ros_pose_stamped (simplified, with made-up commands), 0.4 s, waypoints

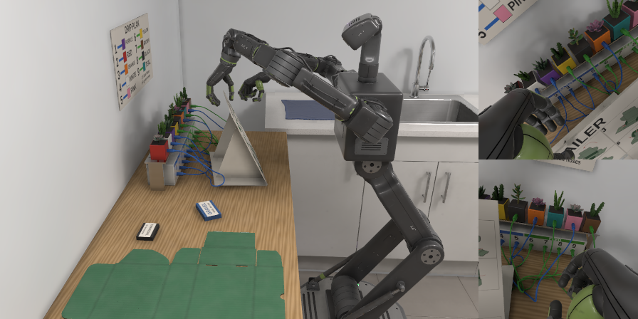R 433 -300 196, 12 42 -90, 96 -27 0, 10, tips 17 30 106, 18 65 108, 6 44 74, -10 40 66, -21 39 59. L 516 -45 286, -28 -6 -96, -96 -2 28, 34, tips 15 -22 124, 21 -71 125, 4 -71 125, -12 -72 122, -28 -74 109. Base. Camera 363 1536 764, 6 -91 -41, -100 -6 -1
right_pose: {position: {x: 0.4328, y: -0.3004, z: 0.1959}, orientation: {x: -0.777, y: -0.588, z: -0.179, w: 0.132}}
right_gripper: {position: 0.0095}
right_thumb: {thumb_x: 0.0175, thumb_y: 0.0296, thumb_z: 0.1064}
right_index: {index_x: 0.0175, index_y: 0.0647, index_z: 0.1078}
right_middle: {middle_x: 0.0063, middle_y: 0.0435, middle_z: 0.0741}
right_ring: {ring_x: -0.0097, ring_y: 0.0405, ring_z: 0.0656}
right_little: {little_x: -0.0215, little_y: 0.0392, little_z: 0.0595}
left_pose: {position: {x: 0.5161, y: -0.0449, z: 0.2858}, orientation: {x: 0.709, y: -0.691, z: -0.079, w: 0.119}}
left_gripper: {position: 0.0338}
left_thumb: {thumb_x: 0.0152, thumb_y: -0.0222, thumb_z: 0.1242}
left_index: {index_x: 0.0212, index_y: -0.0710, index_z: 0.1250}
left_middle: {middle_x: 0.0038, middle_y: -0.0709, middle_z: 0.1250}
left_ring: {ring_x: -0.0125, ring_y: -0.0719, ring_z: 0.1215}
left_little: {little_x: -0.0277, little_y: -0.0737, little_z: 0.1092}
base: {forward: 0.0000, left: 0.0000, turn_left: 0.000}

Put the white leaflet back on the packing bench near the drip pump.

right_pose: {position: {x: 0.4326, y: -0.3005, z: 0.1960}, orientation: {x: -0.777, y: -0.588, z: -0.179, w: 0.132}}
right_thumb: {thumb_x: 0.0169, thumb_y: 0.0296, thumb_z: 0.1061}
right_index: {index_x: 0.0175, index_y: 0.0643, index_z: 0.1076}
right_middle: {middle_x: 0.0063, middle_y: 0.0437, middle_z: 0.0743}
right_ring: {ring_x: -0.0097, ring_y: 0.0404, ring_z: 0.0648}
right_little: {little_x: -0.0212, little_y: 0.0391, little_z: 0.0589}
left_pose: {position: {x: 0.4805, y: -0.0443, z: 0.3322}, orientation: {x: 0.709, y: -0.691, z: -0.078, w: 0.119}}
left_gripper: {position: 0.0337}
left_thumb: {thumb_x: 0.0152, thumb_y: -0.0223, thumb_z: 0.1243}
left_index: {index_x: 0.0213, index_y: -0.0710, index_z: 0.1250}
left_middle: {middle_x: 0.0039, middle_y: -0.0710, middle_z: 0.1249}
left_ring: {ring_x: -0.0125, ring_y: -0.0720, ring_z: 0.1215}
left_little: {little_x: -0.0271, little_y: -0.0736, little_z: 0.1094}
base: {forward: 0.0000, left: 0.0001, turn_left: 0.000}
